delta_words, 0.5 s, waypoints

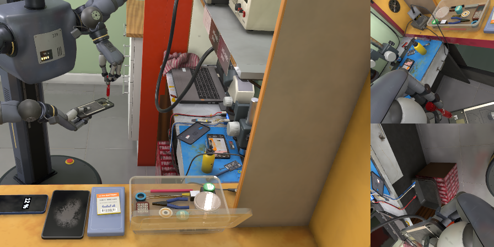R -276 799 1239, 67 -15 73, 23 97 -1, 2, tips 16 37 124, 21 54 125, 4 53 126, -11 49 120, -27 49 109. L -213 684 1289, -10 99 1, -88 -9 47, 0, tips 15 -40 124, 25 -55 127, 5 -49 123, -10 -42 58, -22 -41 53. Camera 1711, 6 55 83, 99 -10 0

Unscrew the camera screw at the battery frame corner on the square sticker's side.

R away 1 tipaway 0 close 2t503528487i498479489m500496498r500497499l500500500 L right 2 up 22 away 4 tipaway 0t501493498i497508497m500500501r500500500l501501500
